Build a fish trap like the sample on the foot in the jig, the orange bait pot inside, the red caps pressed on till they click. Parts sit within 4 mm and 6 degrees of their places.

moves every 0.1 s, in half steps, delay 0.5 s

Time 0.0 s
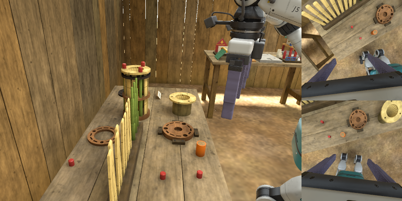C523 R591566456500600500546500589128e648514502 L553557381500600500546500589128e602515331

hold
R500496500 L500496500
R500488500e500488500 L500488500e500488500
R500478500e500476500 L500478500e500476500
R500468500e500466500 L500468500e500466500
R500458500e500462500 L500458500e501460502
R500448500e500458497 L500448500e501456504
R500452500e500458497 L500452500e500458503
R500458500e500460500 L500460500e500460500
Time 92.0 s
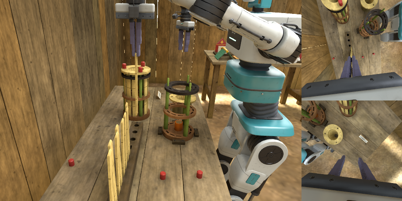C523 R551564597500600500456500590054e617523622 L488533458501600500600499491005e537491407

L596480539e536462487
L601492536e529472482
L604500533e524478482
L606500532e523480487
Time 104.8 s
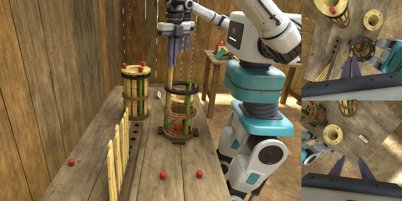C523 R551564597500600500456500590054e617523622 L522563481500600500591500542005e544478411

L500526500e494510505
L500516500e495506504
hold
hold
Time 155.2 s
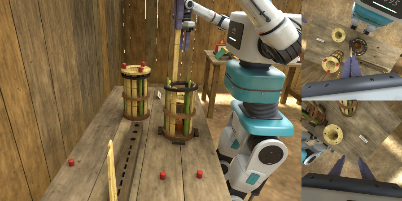C523 R552564597500600500456499590054e617523622 L529525503500600501542501409006e549471431

L502586496e480528503
L499580496e482526503
L499594496e479530506
L500606497e476536508
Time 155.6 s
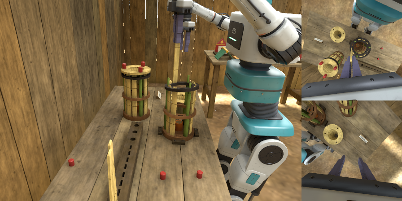C523 R551564597500600500456500590054e617523622 L529542503500600502542501409006e545475429

L502624496e473542511
R496502501 L491494505503500500500
hold
hold
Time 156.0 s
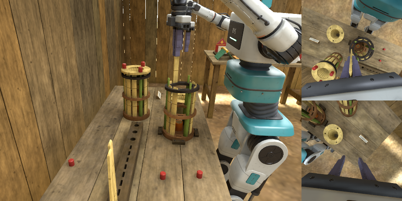C523 R552564597500600500456500590054e617523622 L529555503501600501542500409006e542480429

hold
hold
hold
hold
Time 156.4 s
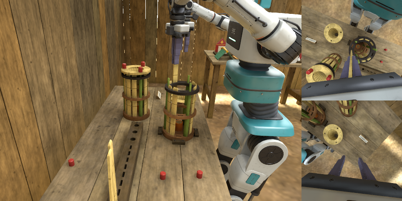C523 R551564597500600500456500590054e617523622 L528556504501600501542500409005e541480430

hold
L500500500
hold
hold
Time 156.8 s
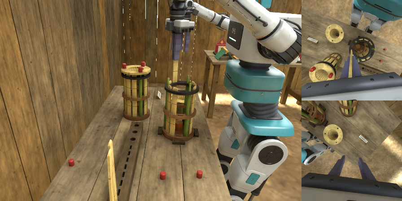C523 R551564597500600500456500590054e617523622 L528556504501600500542500409005e541480430

L500486500
L500470500
L500450500e513480500
L501436502e517476502
L500430500e518476504
L502432499e518480507
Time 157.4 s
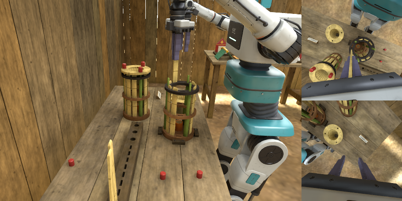C523 R551564597500600500456500590054e617523622 L529555504501600500542500409005e542480430

L500432500e519482508
L500432500e519482511
L500430500e517482512
L500434500e517484515
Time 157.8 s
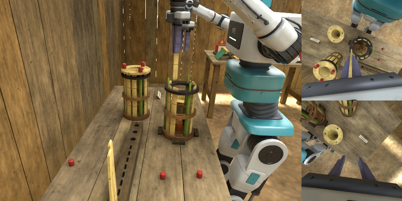C523 R551564597500600500456500590054e617523622 L529544504501600501542500409005e545475430

L500446500e514488515
L500462500e511490511
L500482500
hold
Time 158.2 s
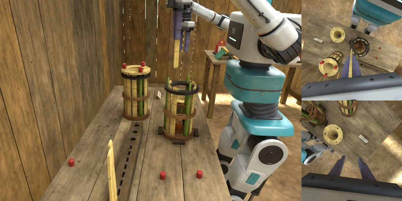C523 R551564597500600500456500590054e617523622 L529529504501600501542500409005e549471432

hold
hold
L500500500
hold
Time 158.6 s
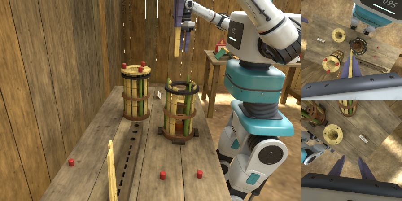C523 R551564597500600500456500590054e617523622 L529518504501600500542500409005e551469434

hold
L489510496500496500500
L476524488500490500500
L457544477500482500500
L441562470500476500500
L431572463500472500500e474526470
L431576460500470500500e477526470
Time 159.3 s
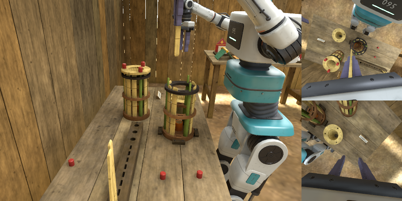C523 R551564597500600500456500590054e617523622 L528519503501600500543500410005e551470434

L436576453501470502500e476528463
L440576445498470501500e478530459
L447576438498470501500e483528455
L453576433500470500500e486526450
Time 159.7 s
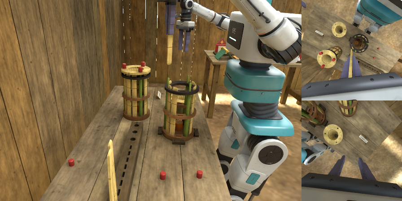C523 R551564597500600500456500590054e617523622 L514533496502600501560499420005e545475429

L461576429500470500500
L462574428498470501500
L464574427498470501500
L463574425500470500500e495528454
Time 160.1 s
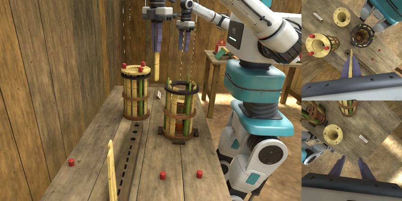C523 R551564597500600500456500590054e617523622 L502550484501600501577500436005e541481420

L463576425501470502500e497526460
L463576425501470502500
L464574427498470501500
L464574427498470501500e490552465
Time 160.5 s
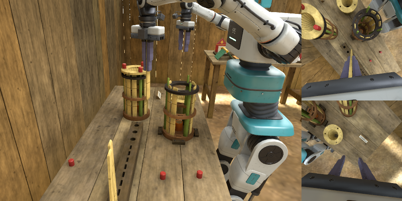C523 R551564597500600500456500590054e617523622 L494567468501600501589500455005e538488409

L465574431500472500500
L471572439500474500500
L481556462498482501500
L491538482
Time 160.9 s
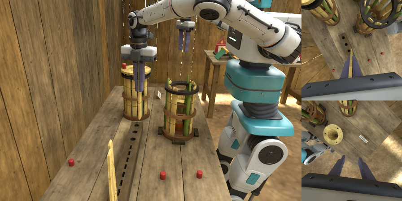C523 R551564597500600500456500590054e617523622 L486583452500600501597500477005e537495401

L496518495
L499506498500500500500
hold
hold
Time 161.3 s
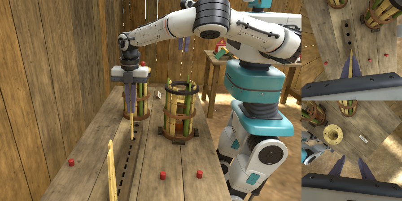C523 R551564597500600500456500590054e617523622 L480597441500600501600500493005e536505395

hold
hold
hold
L500508503
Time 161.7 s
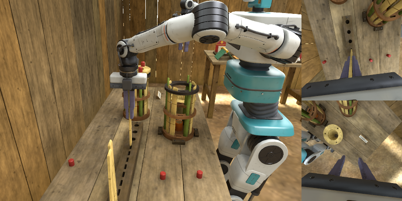C523 R551564597500600500456500590054e617523622 L480599440500600501600500493005e535507395

L500514503
L500518503
L500520503
L500522500
L500522500
L500528500
L500532500
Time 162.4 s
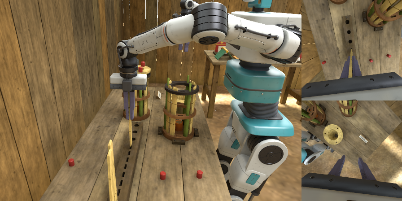C523 R551564597500600500456500590054e617523622 L480601441500600501600500493005e535508396

L500530500
L500522500
L500512500
hold
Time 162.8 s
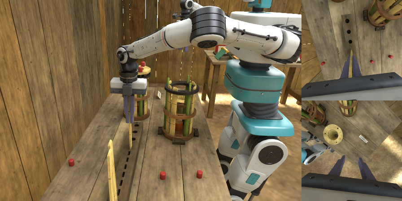C523 R551564597500600500456500590054e617523622 L480606441500600501600500493005e534511396

hold
hold
L500500500500500500517
hold
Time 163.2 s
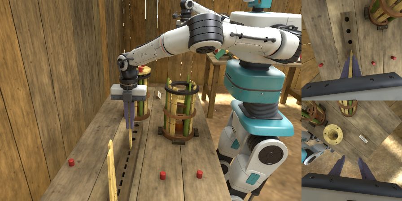C523 R551564597500600500456500590054e617523622 L480611441500600501600500493005e533514397

hold
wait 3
L500494500
L501484502
L501466502
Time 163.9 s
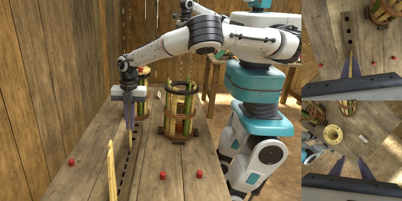C523 R551564597500600500456500590054e617523622 L480611441500600501600500493021e533514397

L501446502
L500432503
L500426503e510458500
L501426502e510460500
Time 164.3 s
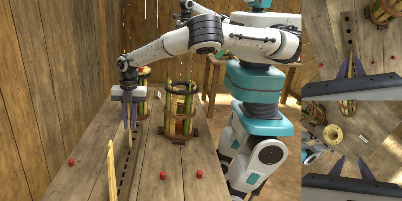C523 R551564597500600500456500590054e617523622 L480610441500600501600500493022e533513397

L502428503497502500500e510466500
L501442502e508474501
L500460503
L500478500
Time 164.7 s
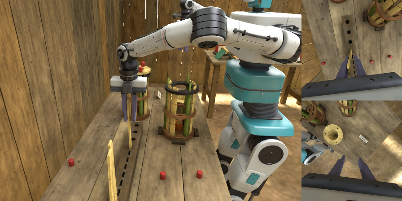C523 R551564597500600500456500590054e617523622 L480596441500600501600500493022e535506395

L500492500
hold
hold
hold
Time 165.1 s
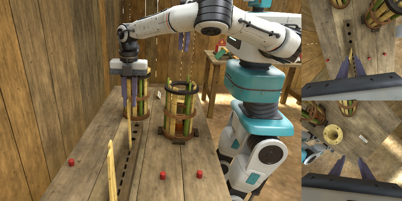C523 R551564597500600500456500590054e617523622 L480584442500600500600500492022e537500395

hold
L500500500500500500478
hold
hold
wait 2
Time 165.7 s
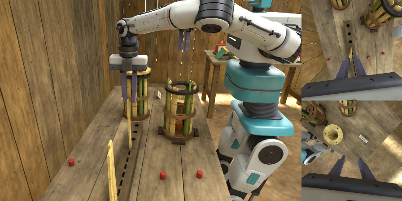C523 R551564597500600500456500590054e617523622 L480583442500600500600500492022e537500396

hold
hold
hold
L500486500
L500466500
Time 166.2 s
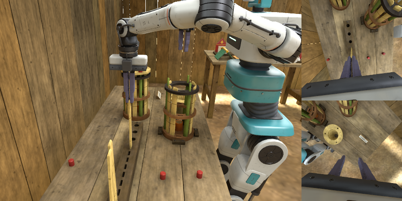C523 R551564597500600500456500590054e617523622 L480582442500600500600500492005e537500396

L500438500
L502418503500502500500e512466506
L509410521500512500500e511460517
L520414543500524500500e508462524
L530424562500530500500e506466531
L536432573500530500500e504468538
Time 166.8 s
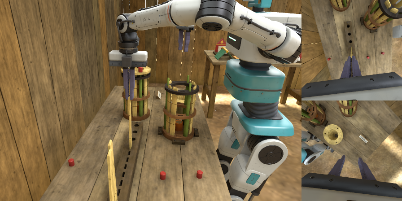C523 R551564597500600500456500590054e617523622 L480573442500600500600500492005e538497395

L538436579499530498500e503470546
L541438582500530500500e502472549
L541442582500530500500e503474553
L541442582502530499500e504476558
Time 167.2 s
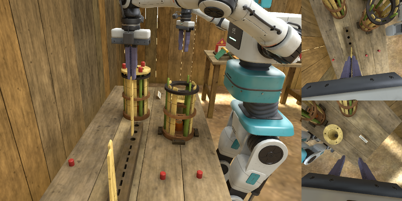C523 R551564597500600500456500590054e617523622 L485555452500600500597500474005e540489400

L539442583502530499500e505478562
L539442583500530500500e509478567
L539442583500530500500e511480570
L542442584500532500500e515482575
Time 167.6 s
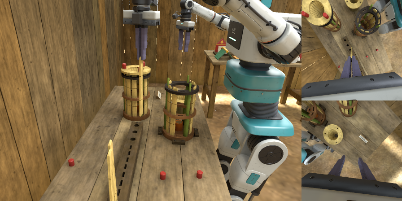C523 R551564597500600500456500590054e617523622 L494542470500600499588500453005e541483411

L544442583500532500500e520484578
L547442580500530500500e527488578
L560446568501530502500e528484559
L574456549501530502500e528478529
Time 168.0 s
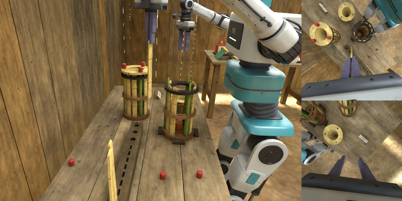C523 R551564597500600500456500590054e617523622 L502529488500600500575500434005e543478425

L586474520502528499500e520472487
L586494494500526497500e511474456
L559512485502516499500e501488456
L529522488e494500472
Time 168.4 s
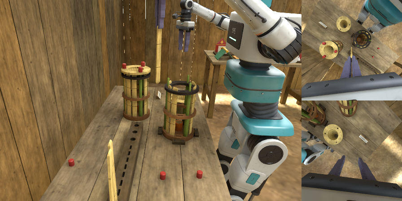C523 R551564597500600500456500590054e617523622 L512518503500600499560500420005e548475441

L509518495e494504489
L502508499499500498500e497502500
hold
hold
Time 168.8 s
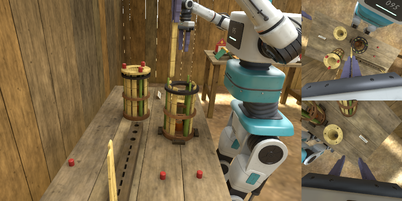C523 R551564597500600500456500590054e617523622 L529516504499600500544501410005e551470436

hold
hold
hold
L498510501500502500500
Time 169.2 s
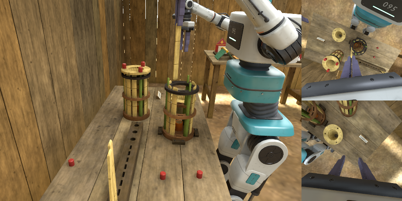C523 R551564597500600500456500590054e617523622 L530518504500600499544500410005e550470434

L497520502
L497526502
L497530500
L500548500e489510489
L500566500e485514487
L500584500e477522487
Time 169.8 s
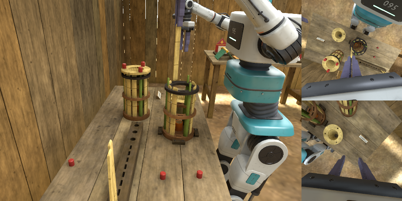C523 R551564597500600500456500590054e617523622 L530521504500600500543500410005e549471434

L500592500e476528488
L500586500e478528492
L500574500e482524496
L500562500e486520498
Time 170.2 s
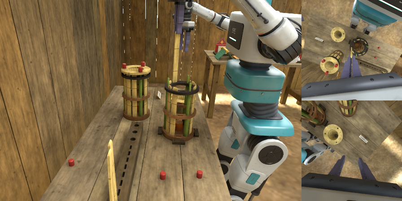C523 R551564597500600500456500590054e617523622 L530530504500600499543500410005e547474432

L500558500e487520500
L500568500e483524501
L500586500e480530503
L500592500e481534507
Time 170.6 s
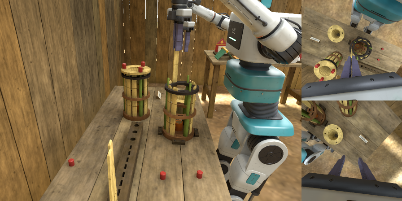C523 R551564597500600500456500590054e617523622 L530549504500600499543500410005e542479430

L500586500e483534508
L500566500e488526507
L500546500e491520505
L500534500e494514505
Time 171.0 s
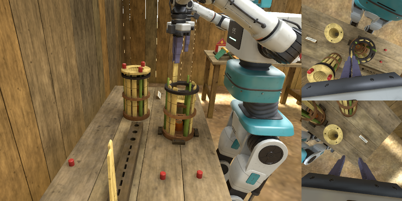C523 R551564597500600500456500590054e617522622 L530567504500600499543499410005e538485431

L500526500e495510504
L500514500
hold
hold
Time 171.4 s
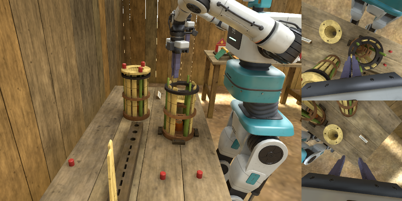C523 R551564597500600500456500590054e617523622 L529580504500600499543500410005e535491433

L500500500
L500500500500500500511
hold
hold
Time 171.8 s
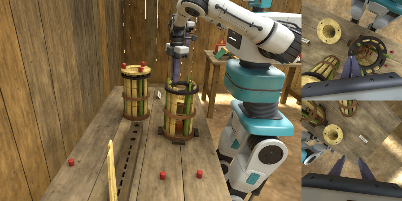C523 R551564597500600500456500590054e617523622 L530583504500600499543500410005e535492433

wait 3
L500498500
L500484500
L499468498
L494456489500496500500
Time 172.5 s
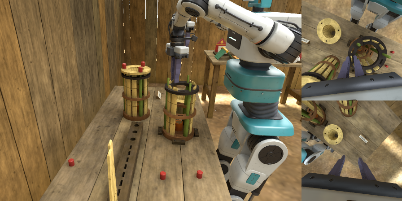C523 R551564597500600500456500590054e617523622 L530583504500600499543500410016e535492433

L486452478500492500512
L468464449500486500500e508480451
L453480423500482500500e506488430
L445492409500478500500e506498420
L442498406499478498500e507504421
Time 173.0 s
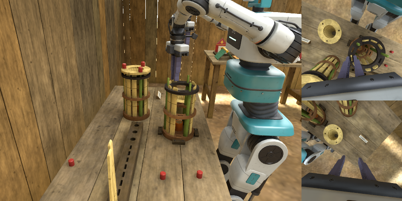C523 R551564597500600500456500590054e617523622 L529577503500600500544500410016e536490431

L441500404499478498500e508506425
L441500404500478500500e511508429
L444500404498476501500e514510433
L444500404498476501500e515512441
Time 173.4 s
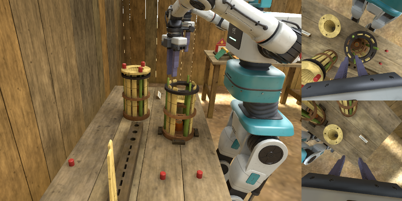C523 R551564597500600500456500590054e617523622 L520572488500600500555500417028e537488417

L442500406498478501500e517512447
L441500404500478500500e516512452
L441500404500476500500e514514459
L442500406498476501500e512514466
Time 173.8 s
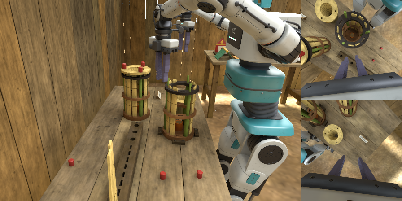C523 R551564597500600500456500590054e617523622 L509572470500600500567500426028e539490401

L442502406498478501500e508516471
L442500406498478501500e506516475
L447500402498478501500e507516477
L455500399498478501500e508514478
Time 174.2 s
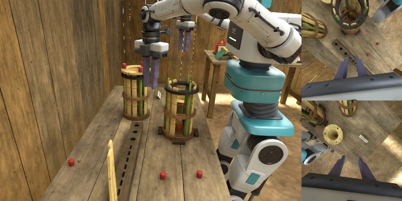C523 R551564597500600500456500590054e617523622 L495572447500600501581500441028e543493390

L462500395500476500500e510514477
L471500394500476500500
L480500392498478501500e516524468
L488500390498478501500e516524468
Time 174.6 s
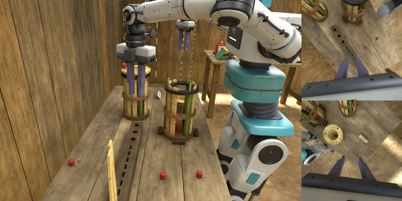C523 R551564597500600500456500590054e617523622 L484572428500600500588500453028e545496384

L492500388498476501500
L491500391498478501500
L493506399500480500500
L494514414500482500500
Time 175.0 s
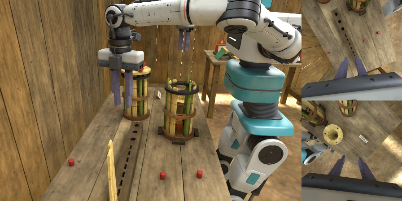C523 R551564597500600500456500590054e617523622 L477572405501600501595500470028e547501378

L497530447
L498540481e499510498
L498540497
L498532501
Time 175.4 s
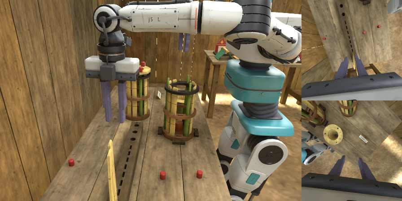C523 R551564597500600500456500590054e617523622 L475572379500600501599500488028e550505373

L500520500
L500506500498498501500
hold
L500498500500500500472
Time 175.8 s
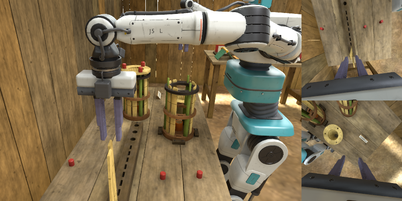C523 R551564597500600500456500590054e617523622 L474580372500600501600500492028e549508373

hold
hold
hold
hold
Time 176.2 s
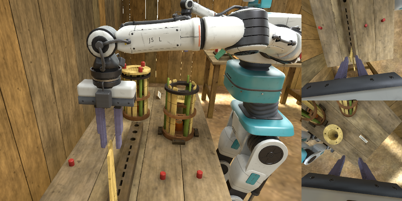C523 R551564597500600500456500590054e617523622 L474582372500600500600500493028e549509372

hold
hold
hold
L500486500
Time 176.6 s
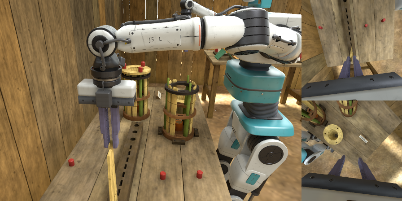C523 R551564597500600500456500590054e617523622 L474582372500600500600500493005e549509373

L500466500
L500438500
L504420505500496500500
L514414525500484500500
L528422546499472498500e522456496
L540434565499466498500e530458490
